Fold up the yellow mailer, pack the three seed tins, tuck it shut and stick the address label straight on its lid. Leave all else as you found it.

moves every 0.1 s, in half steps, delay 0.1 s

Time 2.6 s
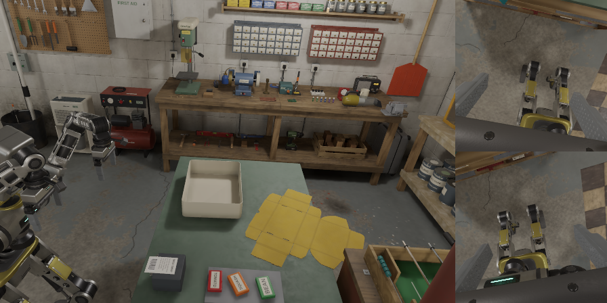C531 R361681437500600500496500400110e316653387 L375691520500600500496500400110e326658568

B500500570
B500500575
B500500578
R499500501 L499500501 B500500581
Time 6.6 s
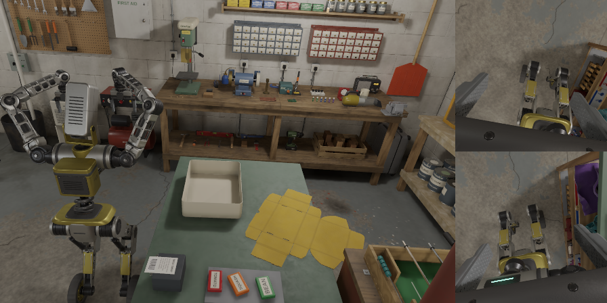C531 R353681659500600500600500504110e406653619 L270691667500600500600500504110e225658615

B546502544
B540501538
L501500499 B533501531
B525501523
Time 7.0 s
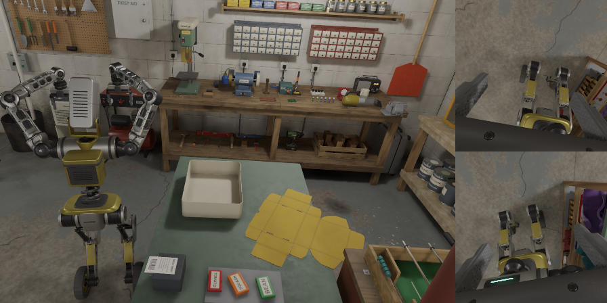C531 R342681680500600500599500515110e399653646 L258691679500600500599500515110e220658622

B517500516
R501498496 B509500509
B503500502
B503500496
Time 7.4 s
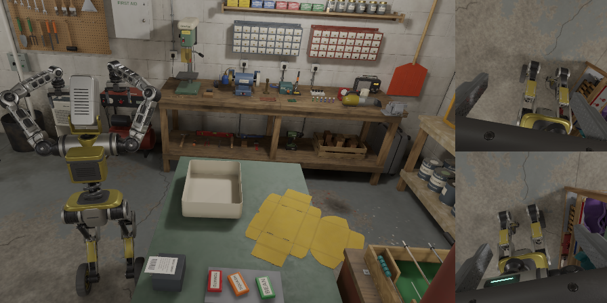C531 R339681686500600500598500518110e397653653 L255691682500600500598500519110e218658623

B508500492
R500502503 B513500489
B518500486
B522499482
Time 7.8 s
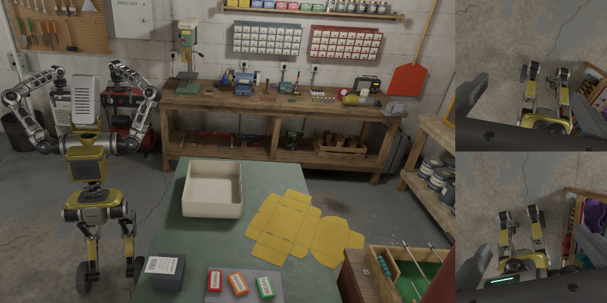C531 R340681688500600500599500516110e398653654 L256691687500600500599500516110e218658628

B526499478
L503500503 B529499474
R501500501 B533499470
B537499467
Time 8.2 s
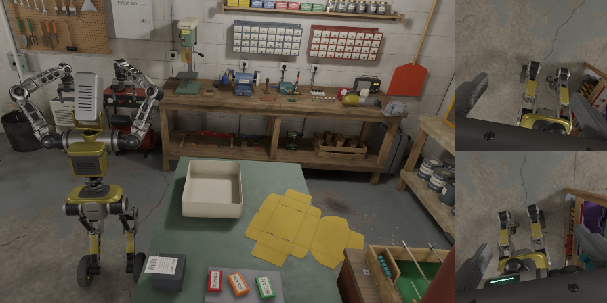C531 R345680699500600500600500508110e400653661 L262691705500600500600500508110e219658651

B541499464
B545499461
B548498458
B551498455
